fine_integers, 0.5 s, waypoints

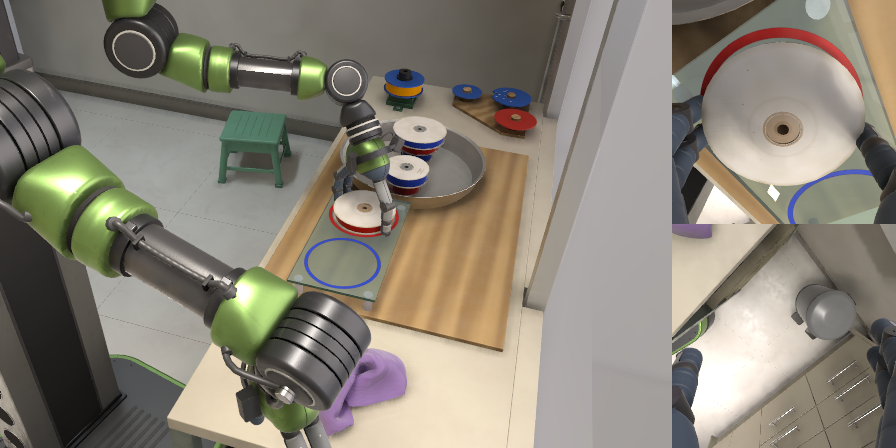R 645 -184 134, 10 -1 -100, 91 -41 9, 126, tips 0 -75 146, 12 74 147, -12 74 147. L 461 350 60, -1 0 -100, 92 -40 0, 109, tips 0 63 146, 12 -64 147, -12 -62 147. Base. Camera 868 -524 779, -37 70 -62, 87 49 4
64499,-18448,13437,25893,16710,1185,12610,0,-7485,14559,1152,7363,14674,-1152,7363,14674,46100,34973,6039,-26218,-17261,75,10866,0,6288,14615,1152,-6354,14691,-1151,-6222,14687,0,0,0

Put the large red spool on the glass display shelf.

64528,-18440,13433,25887,16708,1175,12610,0,-7483,14560,1152,7361,14675,-1152,7361,14675,45986,34974,6053,-26255,-17264,58,11900,0,6858,14595,1151,-6903,14681,-1152,-6852,14683,3,11,2
